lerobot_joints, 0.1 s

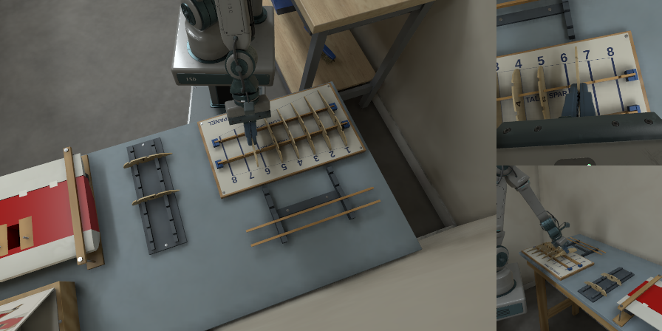R joints -42 10 -20 140 -63 2 -108, 452 147 82, 49 11 -86, 24 -97 1, 2. Torso joints 488. Base. Camera 838 153 853, -37 -2 -93, -2 100 -1
{"j1.pos": -41.8, "j2.pos": 9.7, "j3.pos": -19.7, "j4.pos": 140.3, "j5.pos": -62.8, "j6.pos": 2.0, "j7.pos": -108.4, "grip.pos": 2, "t1.pos": 487.8, "forward.pos": 0.0, "left.pos": 0.0, "turn_left.pos": 0.0}

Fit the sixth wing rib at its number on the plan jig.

{"j1.pos": -59.1, "j2.pos": 12.9, "j3.pos": -36.8, "j4.pos": 142.2, "j5.pos": -59.5, "j6.pos": -5.3, "j7.pos": -113.3, "grip.pos": 0, "t1.pos": 487.7, "forward.pos": 0.0, "left.pos": 0.0, "turn_left.pos": 0.0}
